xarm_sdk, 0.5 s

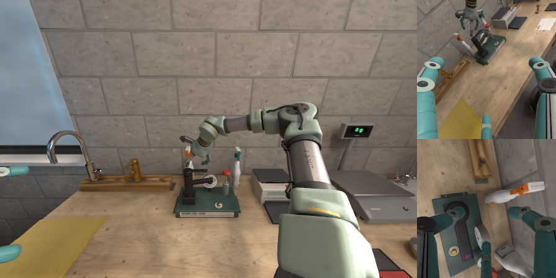R 579 -461 280, 56 -8 -83, 9 -98 16, 79, tips 0 -48 147, 41 24 147, -41 24 147. L 432 50 425, 16 -83 -53, -98 -21 4, 142, tips 0 82 147, 71 -41 147, -71 -41 147. Camera 92 -67 626, 66 -67 -35, -71 -70 0
right.set_servo_cartesian([579.2, -461.0, 279.8, 169.2, -32.8, 11.1])
right.set_gripper_position(474)
right.move_thumb(0.0, -47.8, 146.8)
right.move_index(41.3, 23.7, 146.7)
right.move_middle(-41.2, 23.6, 146.6)
left.set_servo_cartesian([431.6, 49.7, 425.5, 175.5, -57.8, -74.0])
left.set_gripper_position(850)
left.move_thumb(0.0, 82.0, 146.6)
left.move_index(71.1, -41.0, 146.5)
left.move_middle(-71.1, -41.0, 146.5)

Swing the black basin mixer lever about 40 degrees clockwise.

right.set_servo_cartesian([566.9, -459.7, 259.2, 169.1, -32.6, -2.6])
right.set_gripper_position(473)
right.move_thumb(0.0, -47.7, 146.7)
right.move_index(41.0, 23.3, 146.8)
right.move_middle(-41.3, 23.6, 146.7)
left.set_servo_cartesian([431.3, 49.8, 425.6, 175.6, -57.9, -74.1])
